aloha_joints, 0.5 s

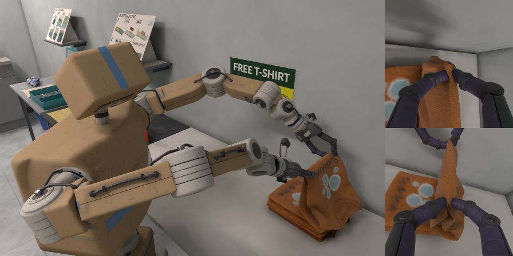R joints 110 -10 -120 63 -23 -11 -157, 609 126 1021, 67 54 -51, 73 -60 32, 3, tips 0 -10 144, 0 9 144. L joints 113 21 -123 60 -37 -1 -73, 712 258 1023, 75 -9 -66, 55 -46 69, 1, tips 0 10 145, 0 -7 144. Torso joints 451. Base. Camera 419 -692 1579, -18 88 -44, 98 17 -5
[1.966, 0.365, -2.141, 1.041, -0.649, -0.011, -1.271, 0.00, 0.000, 0.010, 0.145, 0.000, -0.007, 0.144, 1.917, -0.180, -2.090, 1.103, -0.394, -0.188, -2.747, 0.02, 0.000, -0.010, 0.144, 0.000, 0.009, 0.144, 0.451, 0.000, 0.000, 0.000]

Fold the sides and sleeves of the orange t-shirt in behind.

[1.973, 0.374, -2.182, 1.085, -0.741, 0.014, -1.293, 0.00, 0.000, -0.014, 0.131, 0.000, 0.025, 0.123, 1.844, -0.192, -2.062, 1.130, -0.375, -0.218, -2.688, 0.00, 0.000, 0.014, 0.130, 0.000, -0.024, 0.123, 0.451, 0.000, 0.000, 0.000]
